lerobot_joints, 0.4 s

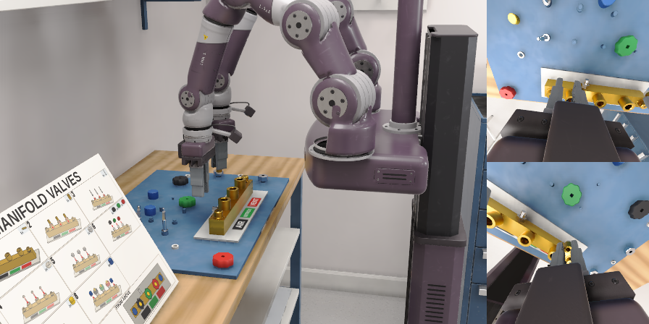R joints -18 25 25 106 0 23 -29, 398 -81 118, 1 1 -100, 73 -69 0, 15. L joints -17 27 24 107 0 21 14, 395 88 106, 0 0 -100, -4 -100 0, 21. Torso joints 793. Base. Camera -32 1356 590, 23 -93 -30, -97 -24 -2
{"right_j1.pos": -17.6, "right_j2.pos": 24.9, "right_j3.pos": 25.2, "right_j4.pos": 105.9, "right_j5.pos": 0.5, "right_j6.pos": 23.4, "right_j7.pos": -29.3, "right_grip.pos": 16, "left_j1.pos": -16.7, "left_j2.pos": 27.4, "left_j3.pos": 23.9, "left_j4.pos": 107.5, "left_j5.pos": 0.2, "left_j6.pos": 21.3, "left_j7.pos": 14.0, "left_grip.pos": 23, "t1.pos": 793.2, "forward.pos": 0.0, "left.pos": 0.0, "turn_left.pos": 0.0}

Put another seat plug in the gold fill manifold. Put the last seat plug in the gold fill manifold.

{"right_j1.pos": -21.0, "right_j2.pos": 18.4, "right_j3.pos": 28.8, "right_j4.pos": 115.0, "right_j5.pos": 0.9, "right_j6.pos": 17.8, "right_j7.pos": -26.3, "right_grip.pos": 11, "left_j1.pos": -9.9, "left_j2.pos": 39.8, "left_j3.pos": 17.4, "left_j4.pos": 89.6, "left_j5.pos": 0.3, "left_j6.pos": 32.9, "left_j7.pos": 6.4, "left_grip.pos": 23, "t1.pos": 793.2, "forward.pos": 0.2, "left.pos": 0.3, "turn_left.pos": 0.0}
